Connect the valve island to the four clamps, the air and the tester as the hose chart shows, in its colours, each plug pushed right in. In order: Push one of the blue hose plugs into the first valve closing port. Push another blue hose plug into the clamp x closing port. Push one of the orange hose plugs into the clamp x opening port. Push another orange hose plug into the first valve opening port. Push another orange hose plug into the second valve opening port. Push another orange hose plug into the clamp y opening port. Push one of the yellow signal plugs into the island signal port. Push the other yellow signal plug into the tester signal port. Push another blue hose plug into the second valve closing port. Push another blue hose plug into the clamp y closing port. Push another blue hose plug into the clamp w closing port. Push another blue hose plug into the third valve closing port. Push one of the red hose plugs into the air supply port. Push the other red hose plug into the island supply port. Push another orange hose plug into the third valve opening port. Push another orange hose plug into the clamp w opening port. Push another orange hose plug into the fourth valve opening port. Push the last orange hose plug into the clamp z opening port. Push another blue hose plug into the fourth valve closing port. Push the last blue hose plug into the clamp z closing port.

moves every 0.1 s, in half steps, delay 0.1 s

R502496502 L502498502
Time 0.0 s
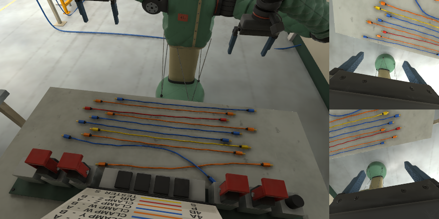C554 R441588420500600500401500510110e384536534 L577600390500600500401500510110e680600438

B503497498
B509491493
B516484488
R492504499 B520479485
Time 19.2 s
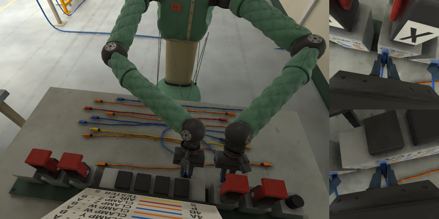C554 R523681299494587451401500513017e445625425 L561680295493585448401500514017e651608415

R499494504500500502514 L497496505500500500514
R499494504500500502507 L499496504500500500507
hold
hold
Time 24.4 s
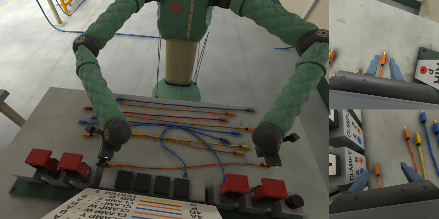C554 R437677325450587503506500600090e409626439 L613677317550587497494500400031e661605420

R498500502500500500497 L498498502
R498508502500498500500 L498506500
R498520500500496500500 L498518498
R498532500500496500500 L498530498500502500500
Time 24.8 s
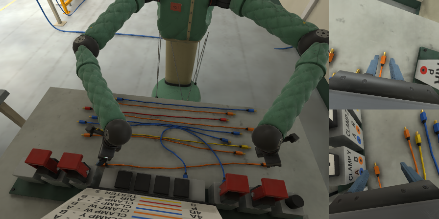C554 R437678325450587503505500600087e409626439 L613678317550587497494500400031e660606420

R498538500500496500500 L498538500
R498538502 L498538502
R498532502 L498530502
R498522502 L498518502
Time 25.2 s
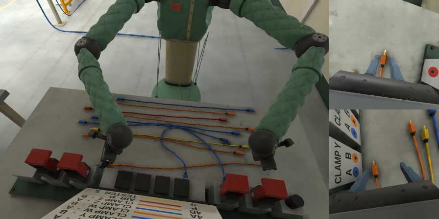C554 R436685324450586502503499600087e410629439 L613685316550587497494501400031e659610419

R498510502 L498510502
R498502502
hold
L498496502
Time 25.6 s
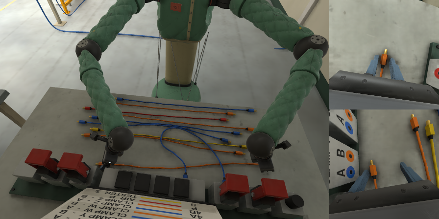C554 R436690324450587502503500600087e410631439 L613690316550587497493500400031e659611419

R499496504500500500460 L498496502500500498469
R499496504500500500460
R498498502498500500460
R498498502498500500460
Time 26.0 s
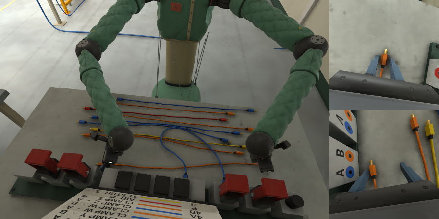C554 R436690325450586502503500600086e410631439 L613690316550586497493500400020e658611419

R498496502500500500460
R498496502500500500460
R500498502500500500463
R498498502
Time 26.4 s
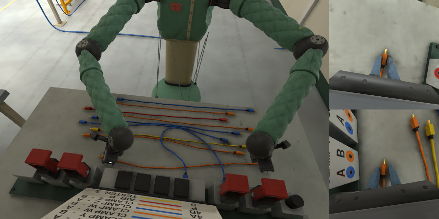C554 R436690324449586501503500600019e410631439 L613690316550586497493500400017e658611419

hold
hold
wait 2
R499488506500498498500 L497486503
R502476510 L496474501498504500500
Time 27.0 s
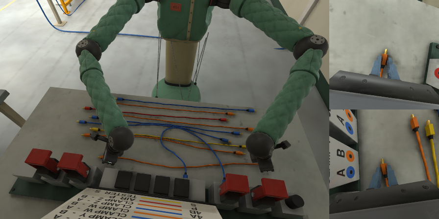C554 R436690324449586501503500600017e410631439 L613690316550586497493500400017e658611419

R508460509500492500500 L491458498498510500500
R518448506500486500500 L487446495500516500500
R527442500500480500500 L478440490500522500500
R531440493500474500500 L472440485500530500500
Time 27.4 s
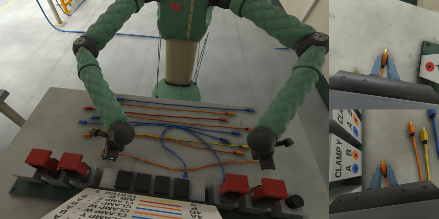C554 R439682326450586498496500600017e407627440 L611682315550586493486500401017e660607419

R534440489500470500500 L470442484500534500500
R538444488500468500500e520484488 L468440482500536500500
R540448487500466500500e520486488 L466448483500536500500
R542456487500466500500e523488485 L464452483500538500500
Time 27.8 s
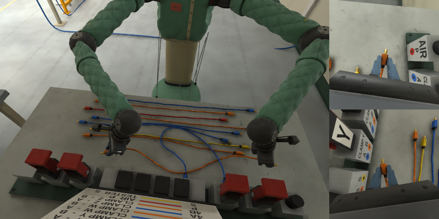C554 R446670323451586487475500597017e407621439 L605670311546587481462500407017e660601419

R546468486500468500500 L460468486500536500500
R552478487500468498500 L456478487500536500500
R557488488500468498500 L453488490500538500500
R559496487500468500500 L453494492498536500500
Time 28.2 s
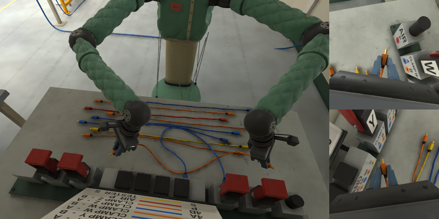C554 R457663319456586475451500587017e408618438 L596663308539587469438500422017e659598419

R563498487498466500500 L451496492498536502500
R563496487498466500500 L451496492500538502500
R557496488500468500500 L451496492500536500500
R561498487500468498500 L449498490500536500500
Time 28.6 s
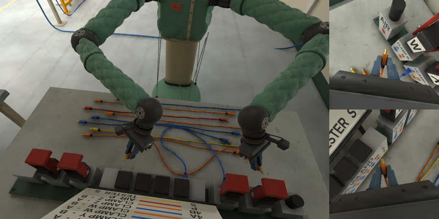C554 R469663316462586466433500574017e412617436 L588663305530587460420500439017e659598419

R565504486500468498500 L447502493500538500500
R571508487500466500500 L445506493500538500500
R575512488498466500500e549526481 L444512496500536500500
R581518487498468498500e555528480 L438518499500536500500
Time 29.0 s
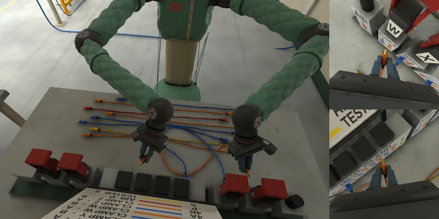C554 R485664312473586457415499552017e417617433 L575664303516587453405500468017e656599418

R581524487500468498500e559526479 L436522499498536500500
R583522486500466500500 L436522499498536500500
R575524488498470500500 L443522500500534500500
R566524492498474498500 L449524501500530500500
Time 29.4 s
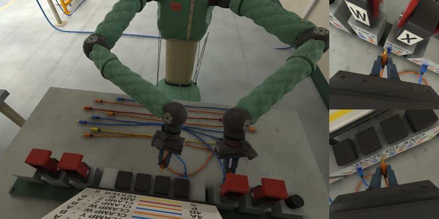C554 R503670309484586451404499529017e426620430 L561669302503586450400500495017e652602415

R544526495500482498500 L462528502500522500500
R528528498500488500500 L474528503500514500500
R513528501 L488524503
R502524502 L497522503
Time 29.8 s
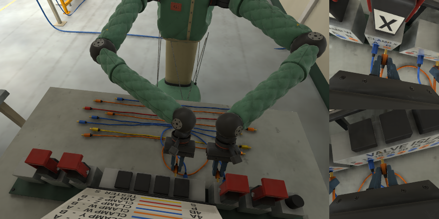C554 R514675307492586449401500516017e432623428 L554675302495587451401500511017e649605414

R498512502 L500514502
R498504502 L500506502
R498500502 L498500502
L498498502
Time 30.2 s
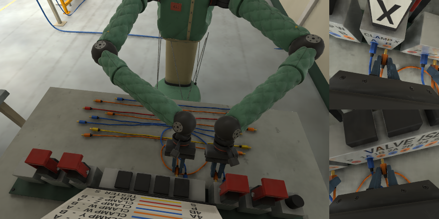C554 R515680306492586449401500514017e433625428 L553680302494587451401500513017e649607414

hold
hold
L498498500
R500496498502498500500 L497498497
R499496494 L496498493
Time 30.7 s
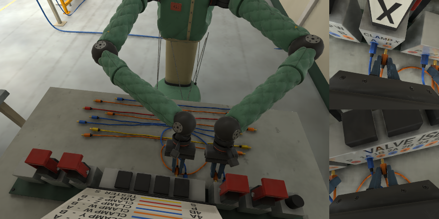C554 R515680306492586449401500514017e433625428 L553680301494587451401500513017e648608414

R498496492502498500500 L496496491
R496498493 L496496493
R496496493 L497496495
R496496493 L497496495
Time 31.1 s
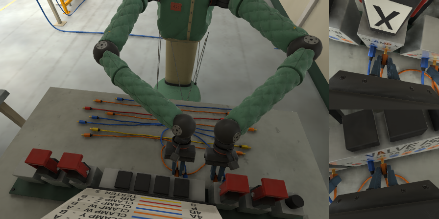C554 R515681304493587451401499513017e435625428 L552681299494587451401500513017e647608413

R496496493 L496496493
R496498491 L496498491
R498498490 L498498490
R498498490 L497498488
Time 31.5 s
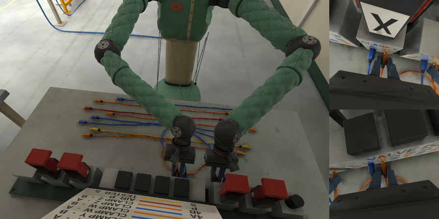C554 R515680302493587451401500513017e437625427 L552680297494587451401500513017e645608412

R498498490 L498498490
R496498489 L497498488
R495498487 L497498486
R495498487 L495498487
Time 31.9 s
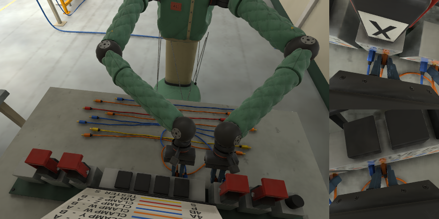C554 R515680301493587451401499513017e439625427 L552680296494587451401500513017e643608412

hold
L496498493
R498498498 L497498497
R498498500 L498498500
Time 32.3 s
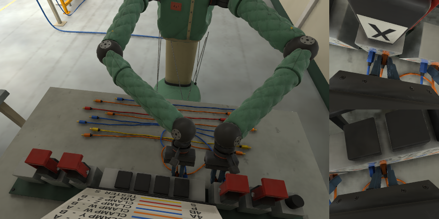C554 R515680300493587451401499513017e439625427 L552680295494587451401500513017e643609411

R499498504 L498498502
L499498504
R497498507
hold
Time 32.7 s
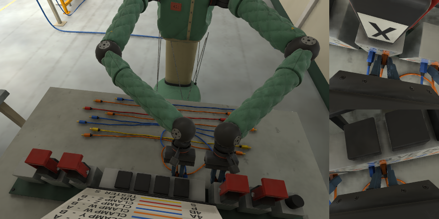C554 R515680300493586450401500513017e438625427 L552680295494587450401500513017e644608412

hold
R499494504500500500500 L499494504
hold
hold
hold
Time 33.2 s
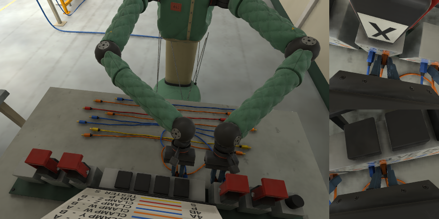C554 R515680300493586450401500513017e437625427 L552680295494587450401500513017e644608412

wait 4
R499496504500500500514 L499494504500500500515
R499496504500500500507 L499494504500500500507
hold
hold
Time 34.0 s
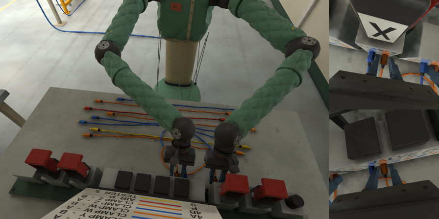C554 R514680301493586450401500513031e437624427 L552680296494587451401500513024e644608412

hold
hold
R498496502
R497490507 L497490507
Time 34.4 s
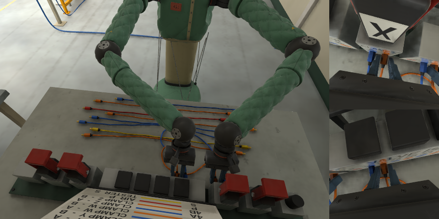C554 R515680301493586450401500513024e438625427 L552680296494587451401500513024e644608412

R496480511500502500500 L498482511
R486470519500506500500 L504470518500494500500
R473462528500512500500 L509462523500488500500
R452464535500520500500 L514464528500480500500
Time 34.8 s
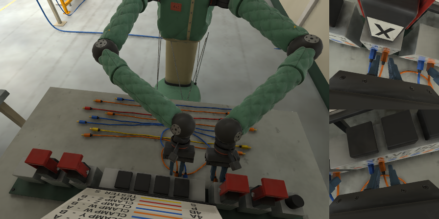C554 R513676303492586450401499516024e435623427 L553676298495587450400500510024e646606412

R433472541500526498500 L520470528500472500500
R419480542502532498500 L525478529500466500500
R413484541502536500500 L527484529500462500500
R415488541500536500500 L528488527500462500500
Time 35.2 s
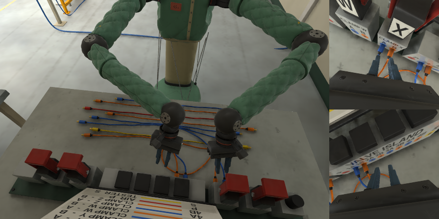C554 R498671312482587453407500536024e423620431 L558671304506587450401499487024e649603414

R413490541500536500500e463512518 L528488527500462498500
R409490544500536502500e465512518 L529490529500462498500
R411494544502536502503e467512519 L525492529502464500503
R413496543502536500500 L527494529502462500500
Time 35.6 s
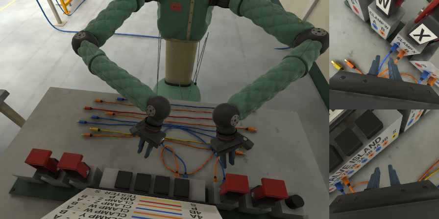C554 R478669321469586460420500560024e411620437 L564669310520586454409500459024e651601415

R413498541500536500504 L526496527500462500504
R411498542500536500500 L526498527500462500500
R411496544500538500500 L529496529500462498500
R413498543500536500500 L529496529500462498500
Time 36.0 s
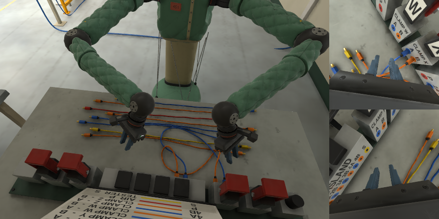C554 R461669329461587468437500578028e400620443 L570669315531587461422499437028e651601415

R411500543500536500500 L529498529500462500500
R411502542502536500500 L527502529500462500500
R413502541502536500503 L526502527500462500503
R413504541500536500500 L528506527502462500500
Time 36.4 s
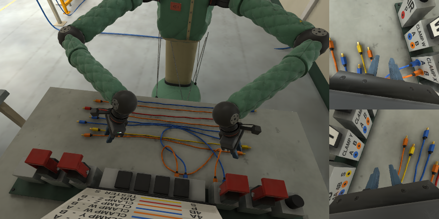C554 R440670339454587482464500593028e390621450 L577670321542587473446499416028e652602415

R413508543500536502500e476520523 L529508529502462500500
R415510543500536502500 L529510529500464500500
R422512539500532500500 L526510525500466500500
R431512533500528500500 L523512522500470498500
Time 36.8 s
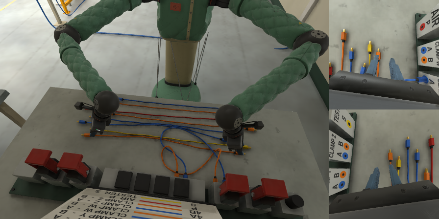C554 R421672348450586495491500600030e382623458 L583672327548587486472500404031e653605416

R450514525500522500500 L516516517500478498500
R473516516500512500500 L509518512500488500500
R488514509500506500500 L505514505
R497506503 L502506502500498500500
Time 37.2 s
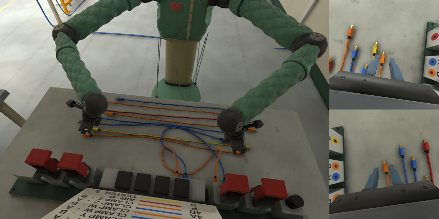C554 R412676353450587502504500600031e377625463 L586676330550587493486500401031e654608416

R500500502
hold
hold
hold
L500498502
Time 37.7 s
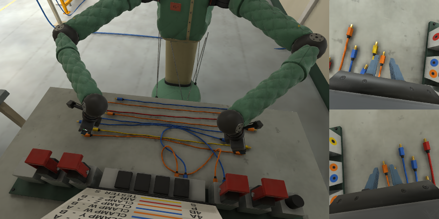C554 R411677353450587502505500600031e377626463 L586677330550586493487500401031e654608416

hold
hold
R502496502 L504498501
hold
hold
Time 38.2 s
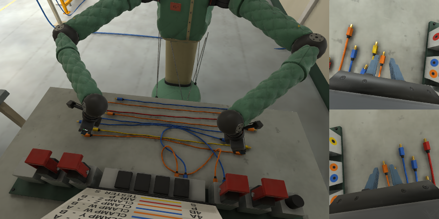C554 R411677353450587502505500600031e377626463 L586677330550586493487500401031e654608416

hold
R500508500 L500510502
R500522500500498500500 L501522504
R500532500 L501534504
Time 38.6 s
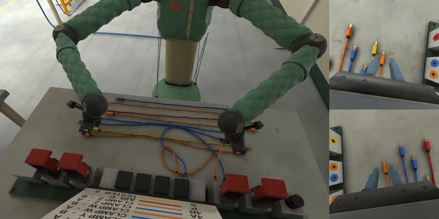C554 R411678352450587502505500600031e377626463 L587678330550587493487500401031e654609416

R498538500500498500500 L500540502
R500536500 L502538502
R500530502 L500528502
R501518504 L501518504
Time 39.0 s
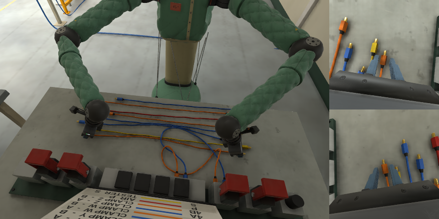C554 R411686352450587502504500600031e378629463 L587687329550586493487500401031e653613416

R500508502 L501508504
L500502502
hold
hold
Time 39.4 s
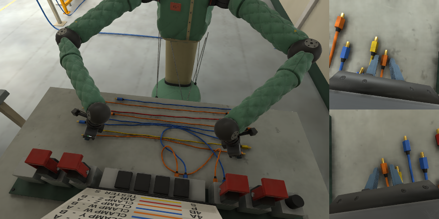C554 R411689352450587502504500600031e378631463 L587690330550586493487500401031e653614416

R500498502500500500469 L500498502500500500469
hold
hold
hold
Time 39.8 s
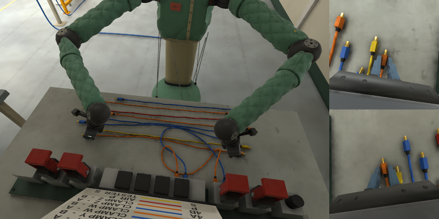C554 R411690352450587502504500600018e379631463 L587690330550586493487500401017e653614416

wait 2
R500494502 L500496502
R500486502 L500488502
R502476500500498500500 L498476500500502500500
R503460495500492500500 L489460496500508500500
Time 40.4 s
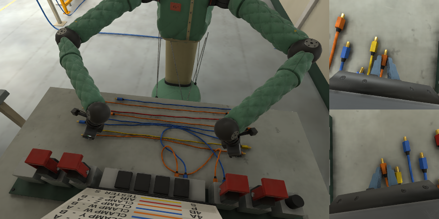C554 R411688352450587502503500600017e378630463 L587689329550586493486500401017e653614416

R504448489500486500500 L479446490500516500500e474476485
R504442479500478500500 L470440482500524500500
R504440472500472500500 L460438476500530502500
R505440468500468500500 L456440475500532502500
